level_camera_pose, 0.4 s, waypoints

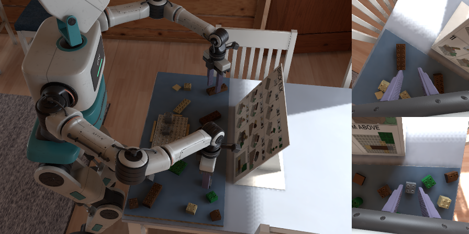R 123 1177 789, 0 100 0, -23 0 -97, 46. L 178 1139 1254, 0 100 0, 55 0 -83, 45. Base. Camera 1224, 1 73 68, 100 -1 0
R531794447500600500477500403046 L544785563500600500555500417045 B500500500

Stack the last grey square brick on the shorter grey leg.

R531798447
